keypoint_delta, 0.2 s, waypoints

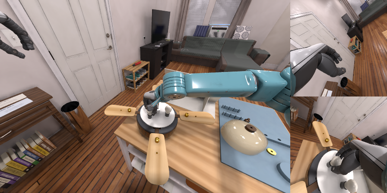R 25 355 332, 0 100 0, -47 0 88, 35, tips 13 21 124, 21 72 125, 4 70 125. L -388 78 334, -1 94 34, 5 34 -94, 26, tips 15 -26 124, 21 -68 125, 5 -68 125. Base. Head 0 39. Camera 545, 0 63 78, 100 0 0

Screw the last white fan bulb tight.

R501500500520501512478501489t501500500i500500500m500501500 L500500500499499505499502496t500500500i500499500m500501500 B500500500 E500500
